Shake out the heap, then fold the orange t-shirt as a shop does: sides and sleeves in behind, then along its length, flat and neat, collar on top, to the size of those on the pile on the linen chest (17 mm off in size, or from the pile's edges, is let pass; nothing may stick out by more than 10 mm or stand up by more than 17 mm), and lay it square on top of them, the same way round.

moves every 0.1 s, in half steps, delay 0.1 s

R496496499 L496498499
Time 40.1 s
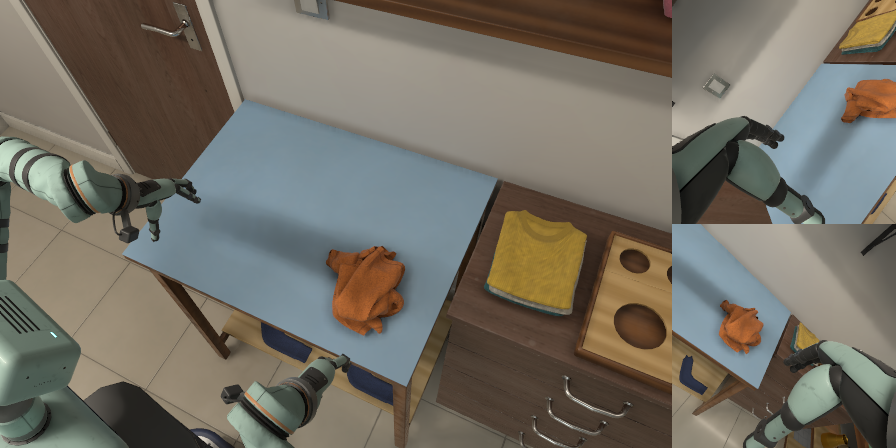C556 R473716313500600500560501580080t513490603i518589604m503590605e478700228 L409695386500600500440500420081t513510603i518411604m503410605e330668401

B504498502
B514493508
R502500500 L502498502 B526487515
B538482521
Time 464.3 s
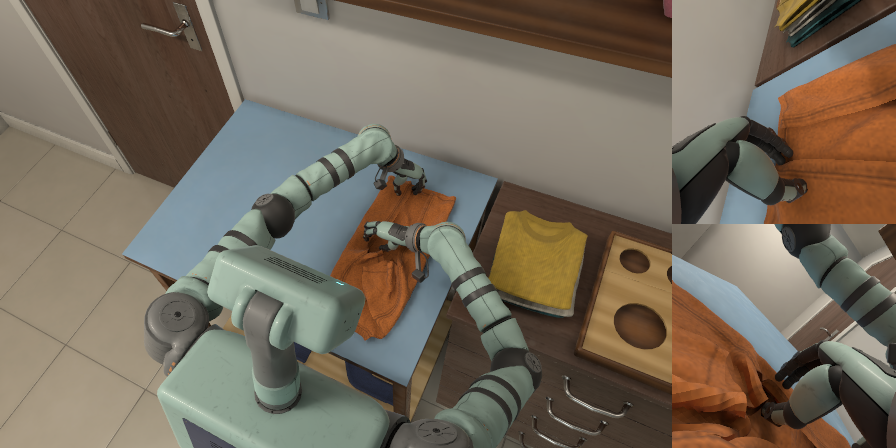C556 R497777417460589524425453547028t513519604i518560605m504560605e558756330 L518778454488599498402488482028t513481604i518440606m503440605e445727405

R496496499 L499496494
R492496503 L499494492500500502500
R489496505 L501494490497500504500
R489496505500500498500 L501494490497500506500
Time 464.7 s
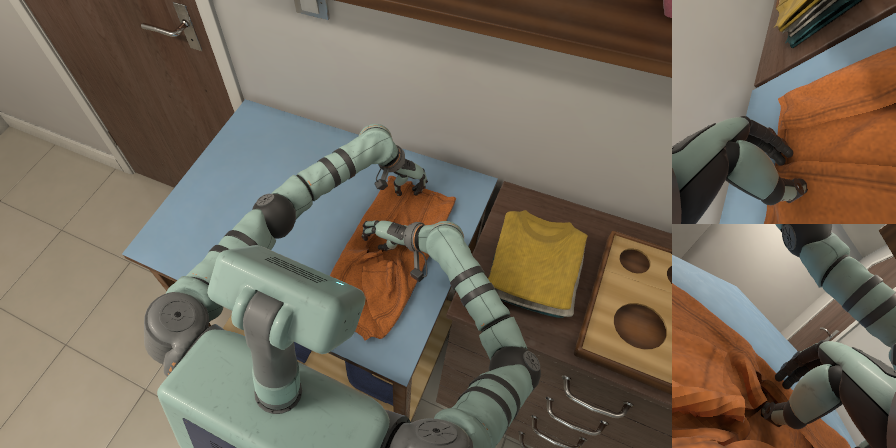C556 R495777418460589524425453547028t513519604i518560605m504560605e557756331 L519778453486599497403486482028t513481604i518440606m503440605e447726404

R488496502 L501496490499500506500
R488496502498500498500 L502494488499500504500
R489496505 L502494488499500504500
R492496503500500498500 L499496490499500504500
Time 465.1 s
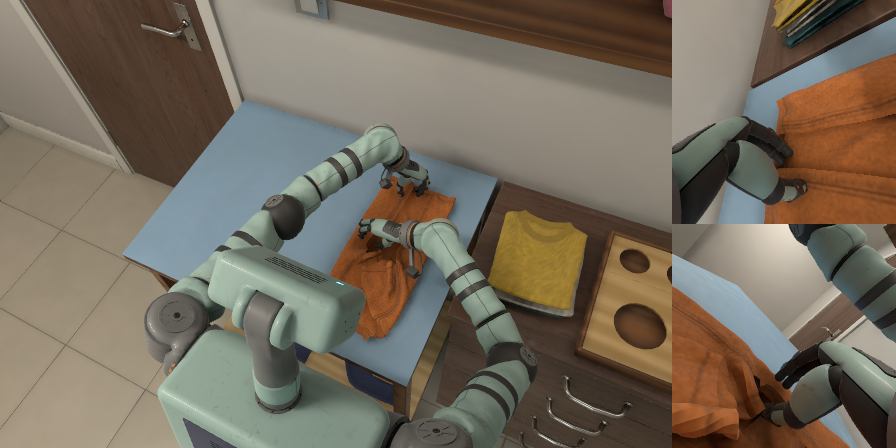C556 R493777419461589523424455547028t513519605i518560605m504560605e556755333 L520778452483598496403482483028t513481604i518440606m503440605e452724401

hold
hold
hold
hold
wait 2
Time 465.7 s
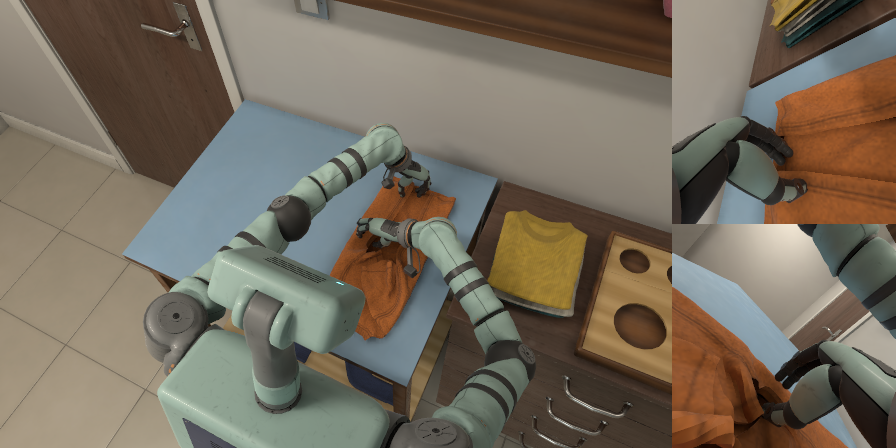C556 R493777419462589523424455547028t513519605i518560605m504560605e556755333 L520778452482598496403481483028t513481604i518440606m503440605e454723400

L493496493
hold
L493496493
hold
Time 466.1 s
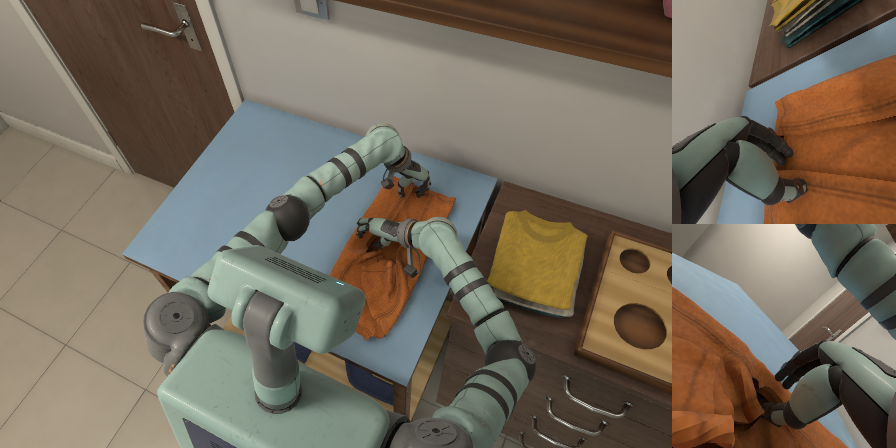C556 R493777419462589524424455547028t513519605i518560605m504560605e556755333 L520778452482598496403481483028t513481604i518440606m503440605e453724400

hold
R496498499498500498500t500505500i500496500m500495500 L490496497499500504500t500495500i500506500m500505500
R494498501497500496500 L484496500501498508500e549474466
R494498499t500505500i500495500m500495500 L482494500i500506500m500505500e520486487
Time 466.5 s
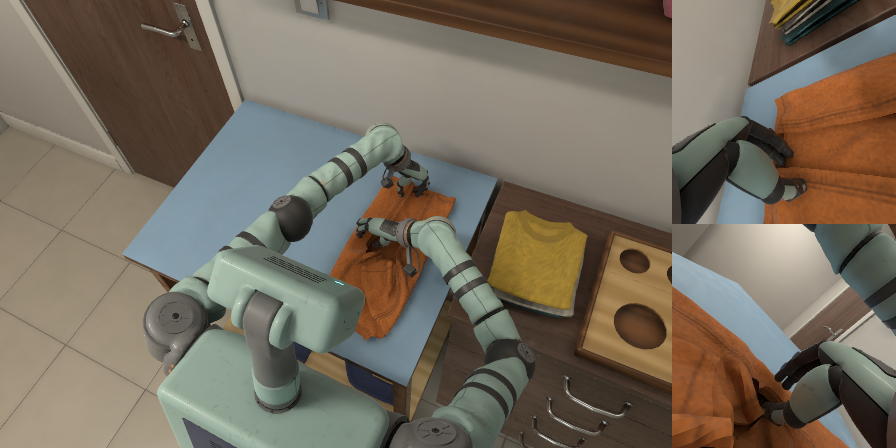C556 R493777419463590523423457547024t513521605i518558605m504558605e556755333 L519778452480598496404479482023t513479604i518443606m503443605e455723399

R496500497t500505500i500495500m500495500 L480492499t500496500i500506500m500505500e484504514
R494500499t500504500i500495500m500495500 L477496503t500496500i500506500m500505500e482506516
R494500499t500505500i500495500m500495500 L479498503t500496500i500507500m500505500e495504507
R496500499502500502500t500505500i500495500m500495500 L486498500500500500500t500496500i500507500m500505500e489508509
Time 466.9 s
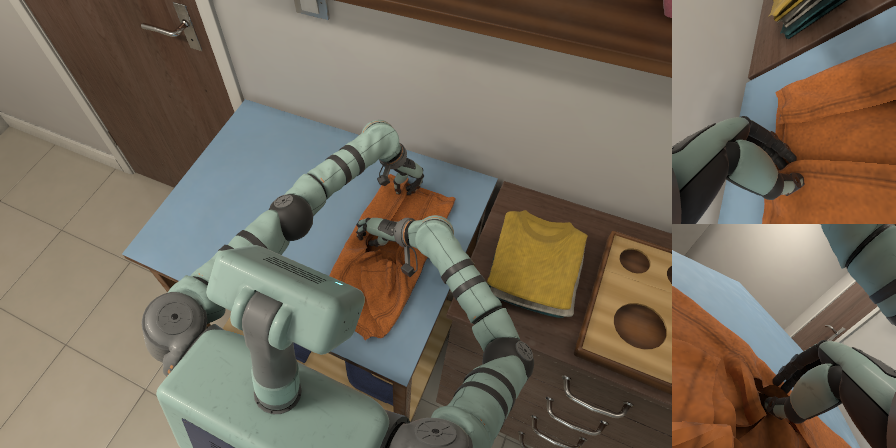C556 R492778420464591522423458547013t513526605i518552605m504551605e555754334 L516778454478597496404478482012t513474604i518450606m503449605e455721399

Rt500505500i500495500m500495500 L489498492t500496500i500507500m500505500e476514515
R498500498t500505500i500495500m500494500 L487498492t500495500i500507499m500505500e476514515
R496500499502500500500t500505500i500495500m500494500 L487498492t500495500i500507498m500506500e483510510
Rt500505500i500494500m500494500 Lt500495500m500506500e494506503
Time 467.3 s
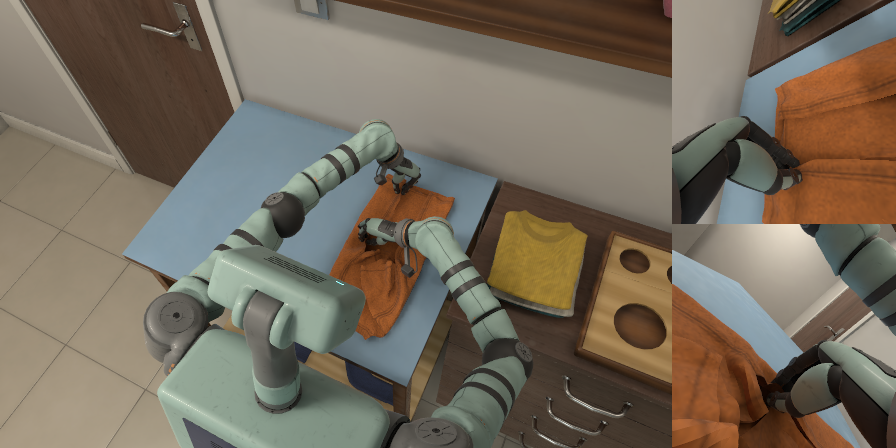C556 R491778420463590523423456547001t513531605i518546606m504545606e554755334 L514778454478597496404477482000t513470605i518458606m503455606e449724403

R498496498t500506500i500494499m500494499 Lt500494500m500506500
Rt500508499i500493498m500494499 Lt500492500m500505500
Rt500508497i499495498m500496498 Lt501492498i499506498m500503499
Rt501515495i499490497m501494497 Lt502485495i498510496m501506497
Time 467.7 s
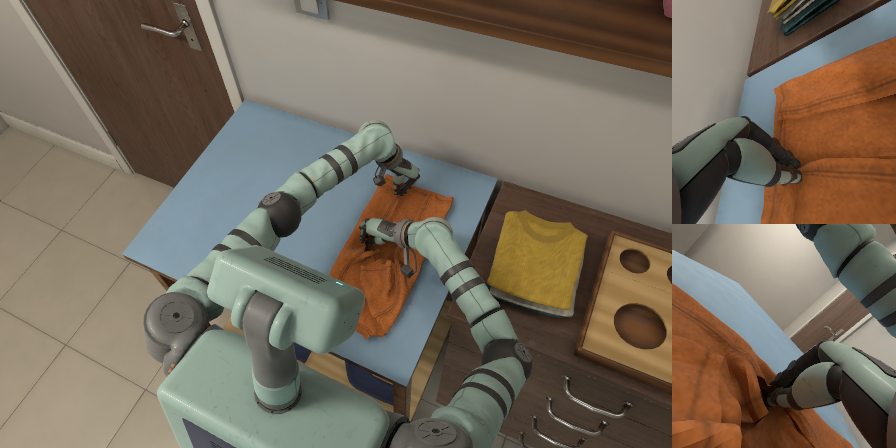C556 R491778420462590523423456547000t513531606i519544606m503542607e554755334 L514778454478597496404477482000t512469606i519459605m503459607e449724403

Rt502522492i498487495m501492496 Lt502477492i497513494m501509495
Rt502523491i498486494 Lt502476491i497513494
hold
Rm500492495
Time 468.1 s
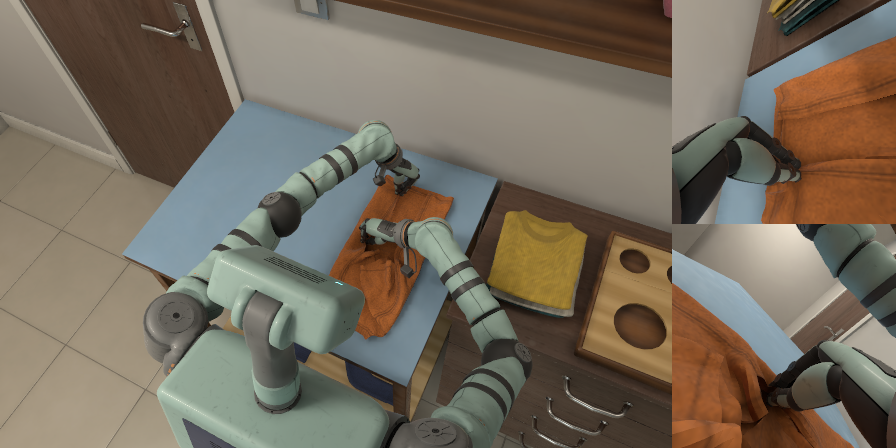C556 R491778420462590523423456547000t512532606i518543606m504541607e554755334 L514778454478597496404477482000t512467606i519460605m502461606e449724403

hold
hold
hold
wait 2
L497496496
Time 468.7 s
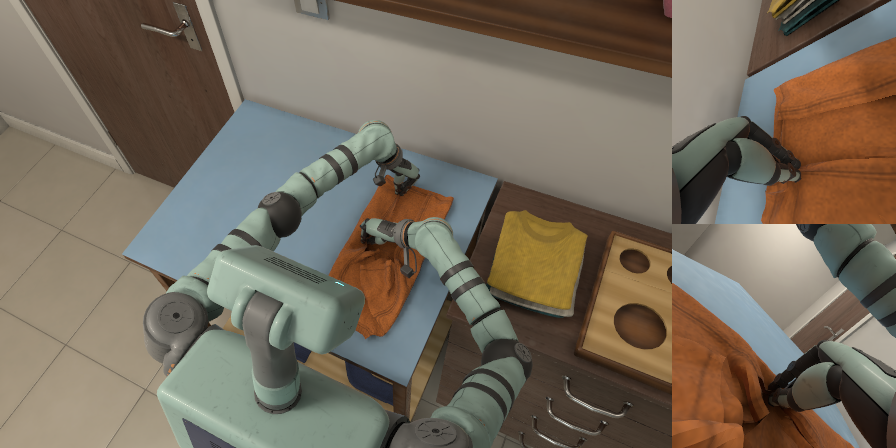C556 R491778420462590523423456547000t511533605i518541605m501541606e554755334 L514778454478597496404477482000t512467606i519459605m502461606e449724403

hold
hold
hold
hold
R500494498 L497492494500500498500
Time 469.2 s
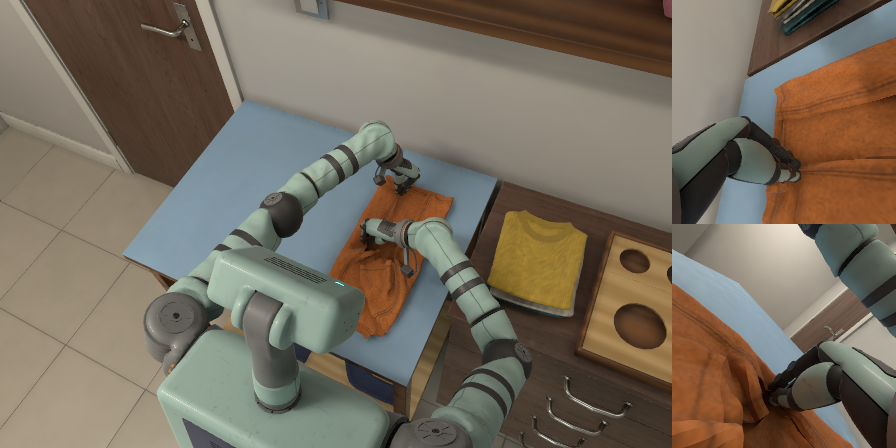C556 R491778420462590523423456547000t511533605i518541605m501541606e554755334 L514778454478597496404477482000t512467606i519459605m502461606e450723402

R501488496 L499488492501500496500
R503484496 L499484492501500494500
R503484496 L499482492501502494500
R503482494 L499482494501502494500
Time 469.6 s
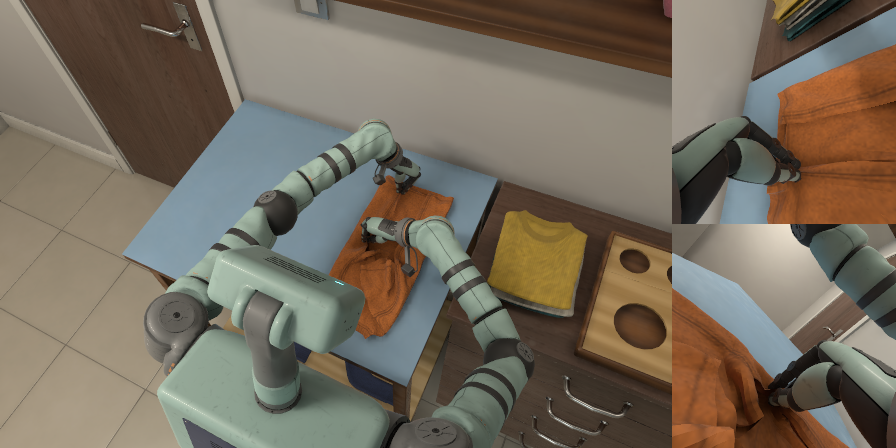C556 R492776420463590523423456547000t511533605i518541605m501541606e555754334 L515776454481598497404480482000t512467606i519459605m502461606e447724404

R505482495 L499482492501500492500
R504484497 L499482492
R501488496 L501486494501500494500
R501492496 L499490496
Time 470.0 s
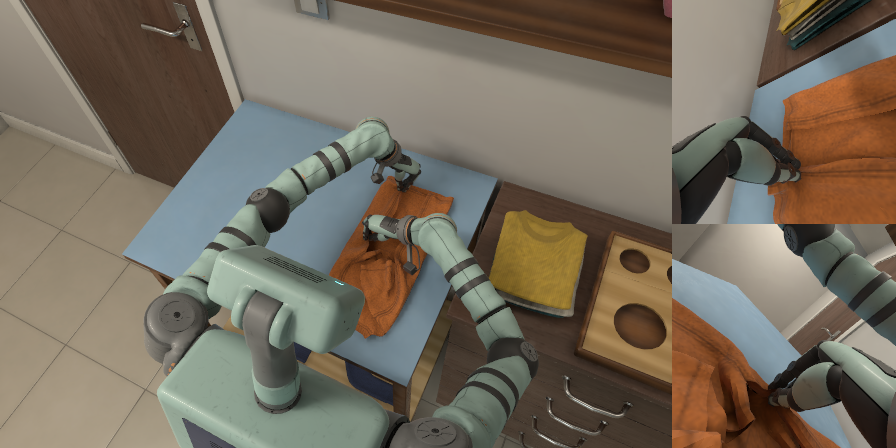C556 R493773419463590523423456547000t511533605i518541605m502541606e557753333 L516773453485599497403485482000t512467606i519459605m502461606e443724406

L497494496
hold
R498496498498500500500
hold
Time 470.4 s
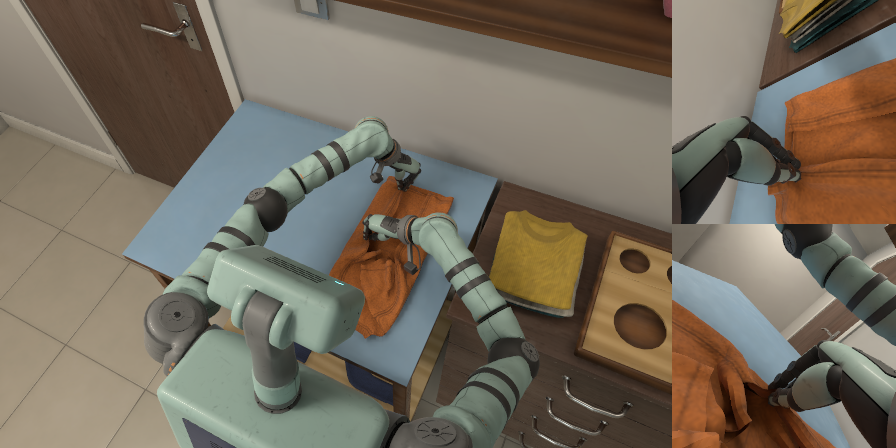C556 R493773419463590523423456547000t511533605i518541605m502541606e557753333 L516773454486599498403486482000t512467606i519459605m502461606e441724407

hold
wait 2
L499496496
hold
hold
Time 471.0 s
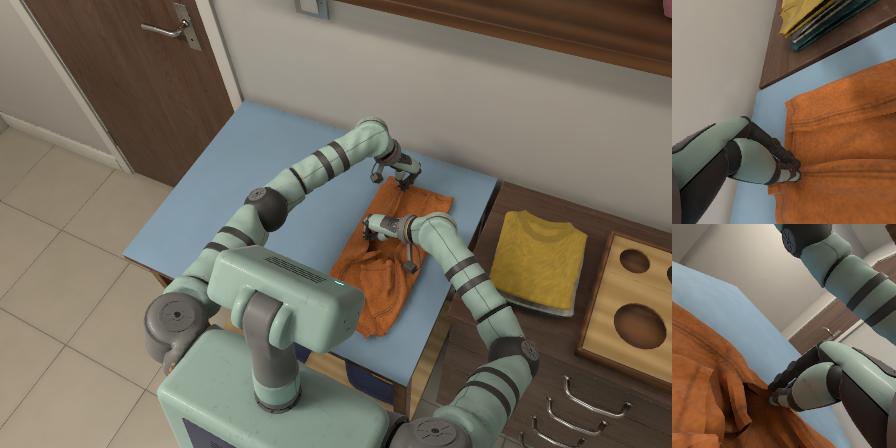C556 R493773419463590522423456547000t511533605i518541605m502541606e557752334 L516773453486599497403486482000t512467606i519459605m502461606e442724407

hold
R503496496 L499496496
R505496495 L501496494500500498500
R507494493 L503496492501500496500
R509494491502500500500 L505496493503500494500
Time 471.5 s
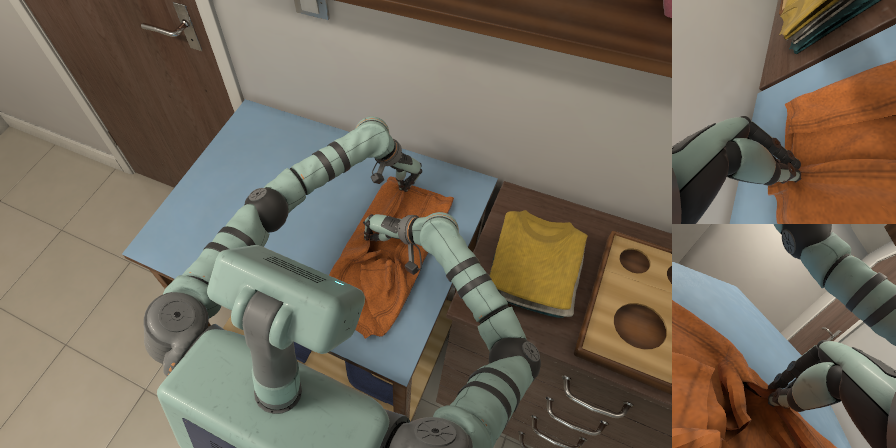C556 R494773418463590522423456547000t511533605i518541605m502541606e558752333 L516773453487599498402487482000t512467606i519459605m502461606e442724406

R511496491 L505496491503500494500
R511498491 L505498491501500496500
R509498491 L505498493501500496500
R509500491 L505498493501498496500
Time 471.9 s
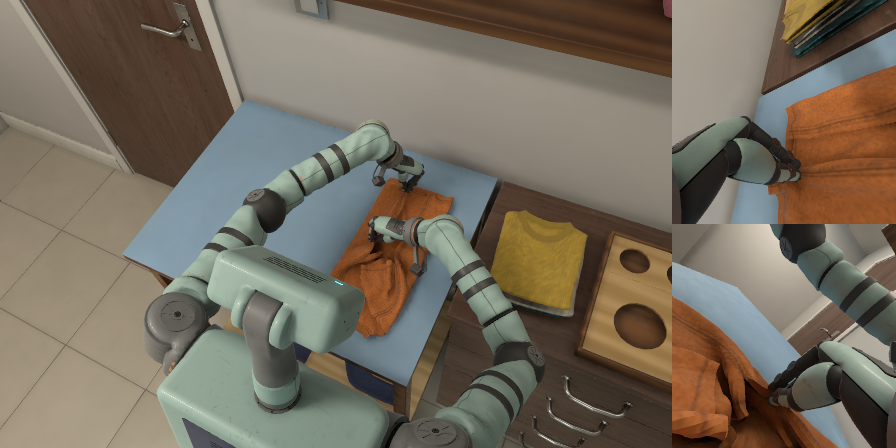C556 R496773417462590523423456547000t511533605i518541605m502541606e559753331 L518773452491600499402490482000t512467606i519459605m502461606e441726407

R509502491 L505500491501498496500
R509502491 L507504491501500496500
R509504491 L507506493
R507506493 L505508493500500498500
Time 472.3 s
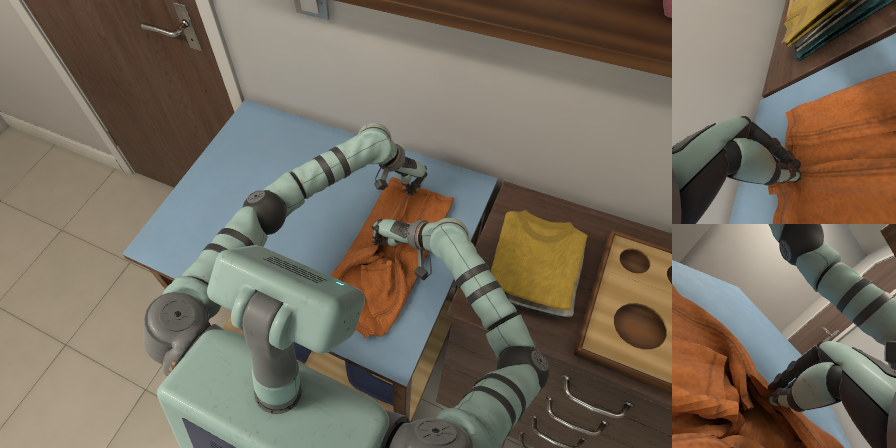C556 R499774415462590523423456547000t511533605i518541605m502541606e561754329 L521774451493600499402493482000t512467606i519459605m502461606e441727406

R505506495 L503506492
R505504495 L501504494500500498500
R503502496
L499496496
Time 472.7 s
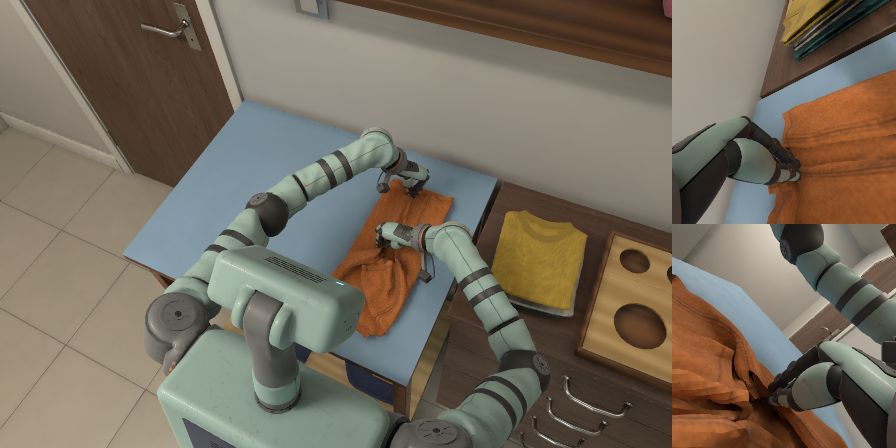C556 R500776415462590523424456547000t511533605i518541605m502541606e561755328 L522776451494600499402494482000t512467606i519459605m502461606e441728406

hold
R498496498
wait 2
R500498498 L499498496
R501500496 L499500496
R503502494 L499502494
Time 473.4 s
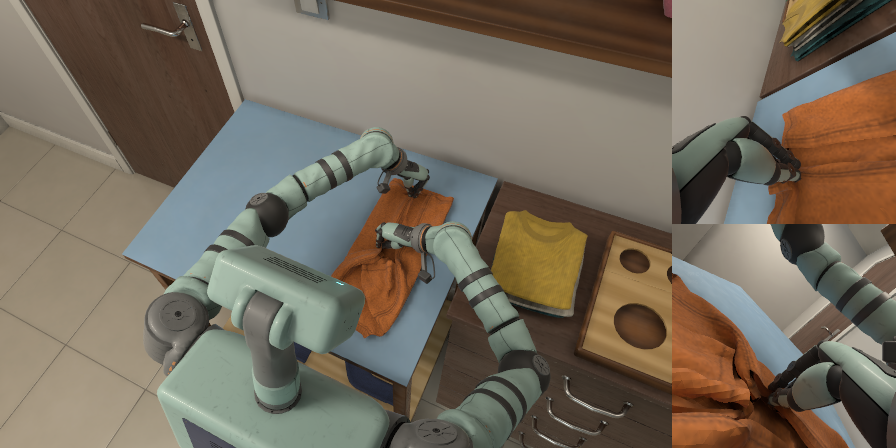C556 R500776415462590523423456547000t511533605i518541605m502541606e561755328 L522776450494600499402494482000t512467606i519459605m502461606e442728406

R503502494 L499504494502500498500
R503502496 L501504494
R503502496 L501502496
hold
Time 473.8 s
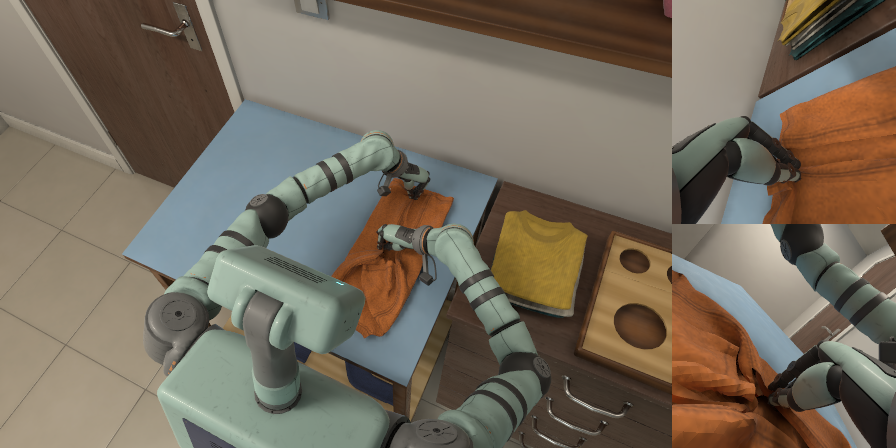C556 R501777414462590523423456547000t511533605i518541605m502541606e561755327 L522778450495600500402495482000t512467606i519459605m502461606e441729406

hold
hold
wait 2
R500498498t504520492i498489495m502493496 L503496494t502478492i497512494m502506496
R502496498t503511495i499497498m502499498 L507496495498500500500t502487495i498504497m502500498
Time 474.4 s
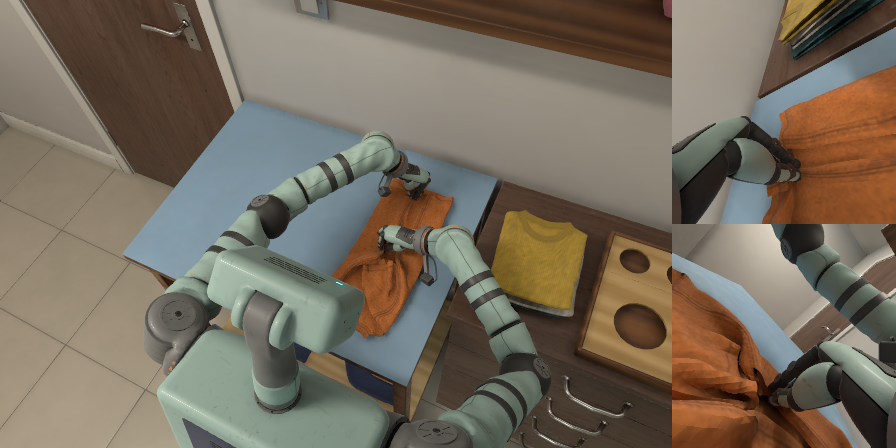C556 R501777414462590523423456547000t511533605i518541605m502541606e561756327 L523778450495600500402495482000t512467606i519459605m502461606e442729406

R504494497t502496499i500512501m501510500 L507496495t501503498i499490501m500488500
R506494497t502487499i500517500m502517499 L505496495t501514499i500483501m501485500
R504494497498500498500t501484500i499518500m501516500 L505494495t501517499i499483500m501482500
R504492497i499511499m501511500 L503492494500500498500t500513500
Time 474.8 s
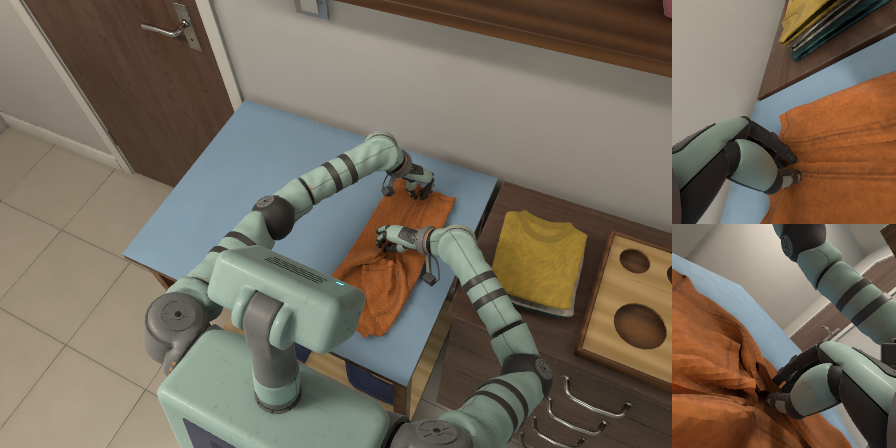C556 R503777414463590523423456547013t513527604i518553606m503553605e562755326 L525778450495600499402495482012t513473605i518447606m503449606e445729404

R505492495t500495500i499504500 L501490494501500496500t500505500i499495500m500494500
R505492495 L501490494i500499500
R507490493498500498500i500499500 L499490494501500496500
R509488493 L499486494
